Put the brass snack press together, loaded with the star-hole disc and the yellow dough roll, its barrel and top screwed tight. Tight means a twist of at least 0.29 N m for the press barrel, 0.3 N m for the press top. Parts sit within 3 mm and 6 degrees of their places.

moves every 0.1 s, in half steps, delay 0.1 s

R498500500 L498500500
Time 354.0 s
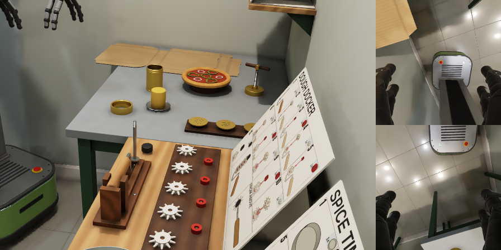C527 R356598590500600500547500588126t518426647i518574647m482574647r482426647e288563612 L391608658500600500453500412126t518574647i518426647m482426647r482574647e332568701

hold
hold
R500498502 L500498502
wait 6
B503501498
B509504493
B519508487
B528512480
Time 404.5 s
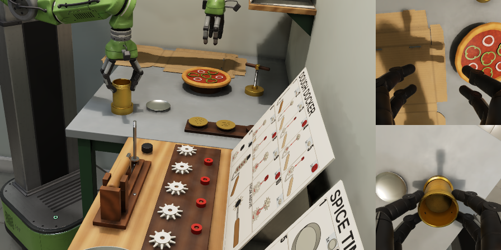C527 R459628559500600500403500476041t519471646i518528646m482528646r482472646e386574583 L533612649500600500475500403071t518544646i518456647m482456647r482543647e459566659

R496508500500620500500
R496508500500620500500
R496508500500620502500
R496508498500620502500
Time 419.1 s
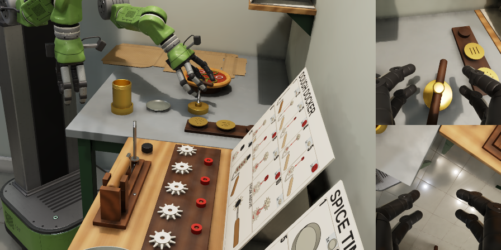C527 R435612503500600500540500408056t519464647i518536647m482536647r482465646e388572560 L522627565567571477467500406072t518544647i518457647m482456647r482543646e440587646

L500498504503500510500
L500498502506500521500
L498498502511504529500
L498498502514512538500
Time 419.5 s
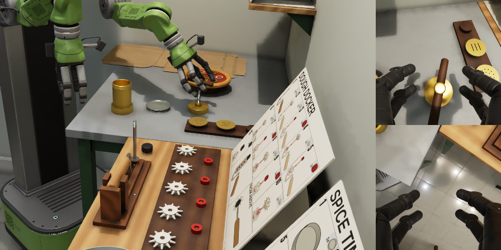C527 R435612503500600500540500408056t519464647i518536647m482536647r482465646e388572560 L522627565559578479467500406072t518544647i518457647m482456647r482543646e442585644

L500496502516520542500
L500496504520528542500
L500496504522532542500
L500496502524534541500
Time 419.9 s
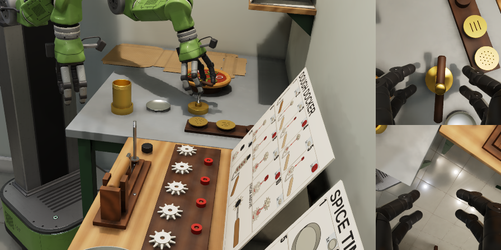C527 R435612503500600500540500408056t519464647i518536647m482536647r482465646e388572560 L521627566530594484452501413072t518544647i518456647m482456647r482543646e451579636

L500496502525534537500
L498498502521530528500
L498498502516524522500
L498496502511516513500
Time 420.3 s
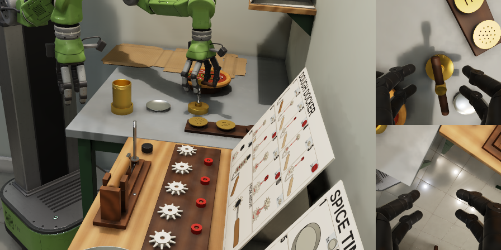C527 R435612503500600500540500408056t519464647i518536647m482536647r482465646e388572560 L521628566504600496433500426072t518544647i518456647m482456647r482543646e464568626

L498496502506508505500
hold
hold
hold
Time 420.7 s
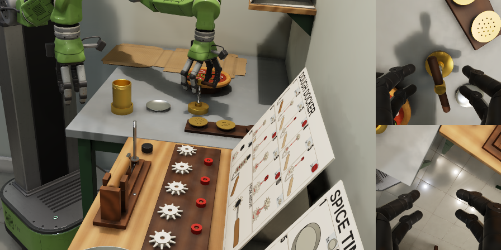C527 R435612503500600500540500408056t519464647i518536647m482536647r482465646e387572560 L520627566500600500429500430072t518544647i518456647m482456647r482543646e467564623

L500500502
L500502502
L498510502
L496524500
L496546500
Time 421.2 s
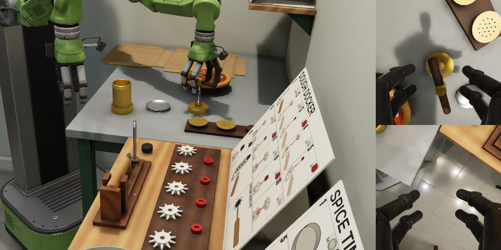C527 R435612503500600500540500408056t519464647i518536647m482536647r482465646e388572560 L520628566500600500429500430072t518544647i518456647m482456647r482543646e467565623

L496564502t500497500i500503500m500503500r500497500
L498566502t500492500i500508500m500508500r500491500
L500556502t500488500i500512500m500512500r500488500
L498534502t500496500i500506500m500506500r500494500
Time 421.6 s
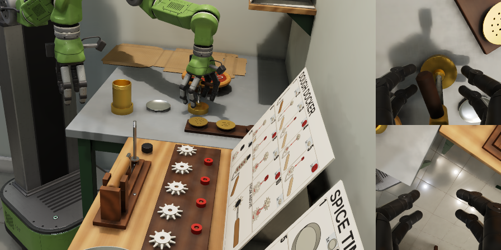C527 R435612503500600500540500408056t519464647i518536647m482536647r482465646e387572560 L520640566500600501429500430065t518541647i518459647m482459647r482541646e468567622

L498514504t500490498i500515497m500515497r500485497
Lt500490498i500515497m500515497r500484497
Lt500488498i500517497m500518497r500481497
Lt500488497i500518496m500518496r500480496
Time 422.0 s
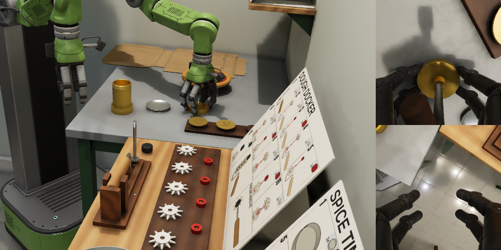C527 R435612503500600500540500408056t519464647i518536647m482536647r482465646e387572560 L520645566500600500429500430052t518534646i518466646m482466646r482535646e468568622

Lt500487498i500519496m500520496r500479496
Lt500486497i500520495m500521495r500477495
Lt500485497i500522495m500522495r500476495
L498500504t500485496i500523494m500524494r500475494
L498484504500498500500t500484496i500525494m500525494r500474493
L498462504500488500500t500483496i500526493m500526493r500472493
L494426499498454500500t500482495i500527492m500528492r500471492
L486400501500420500500i500526493m500527493
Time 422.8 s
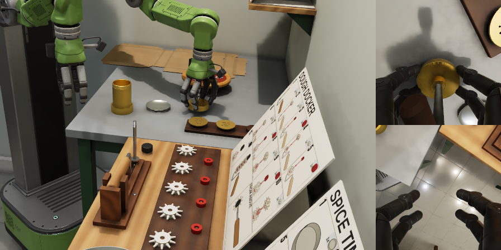C527 R435612503500600500540500408056t519464647i518536647m482536647r482465646e388572560 L520640566500600500434500425051t519533646i518466646m482466646r482535646e467568622

L478388500500396500500t499483496m500526493r500473493
L470394499500384500500t499484496i500525493
L460420498502380502500r500474493
L454450498502380502500m500525493
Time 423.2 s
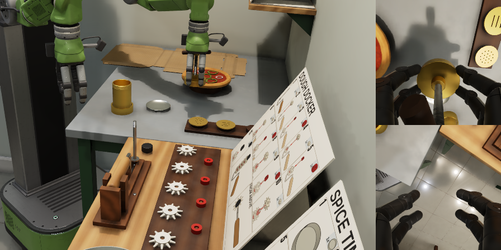C527 R435612503500600500540500408056t519464647i518536647m482536647r482465646e387572560 L515619566501600499505499400051t519533646i518466646m482466646r482535646e464566624

L446476497502380502500
L440488496502380502500
L436496498502380502500
L434496498500380500500
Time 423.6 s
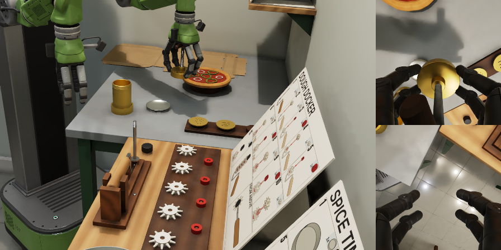C527 R435612503500600500540500408056t519464647i518536647m482536647r482465646e388572560 L503615565500600500580500440051t519533646i518466646m482466646r482535646e458569625

L436496498500380500500
L436498498500380502500
L436498498500380502500e473512505
L436498498500382502500
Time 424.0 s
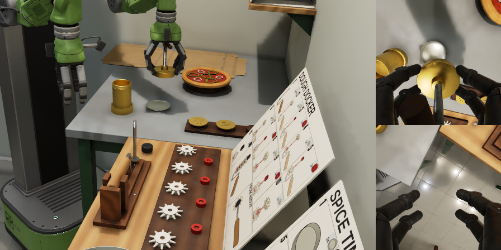C527 R435612503500600500540500408056t519464647i518536647m482536647r482465646e388572560 L490615565501600499597500525051t519533646i518466646m482466646r482535646e452575627

L436498498500382502500
L436498498500382502500
L438496498500382502500
L440498500500382502500
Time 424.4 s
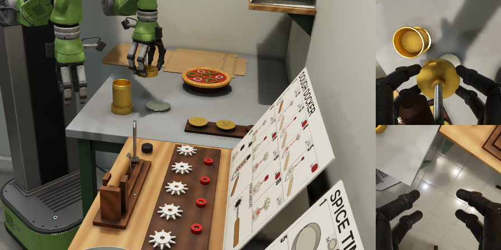C527 R435612503500600500540500408056t519464647i518536647m482536647r482465646e387571560 L476614564501600499543500590051t519533646i518466646m482466646r482535646e446579629

L446498499500382502500
L454498500500380502500
L464498500500382502500
L470496501500384500500i501525494m501525494r501474493
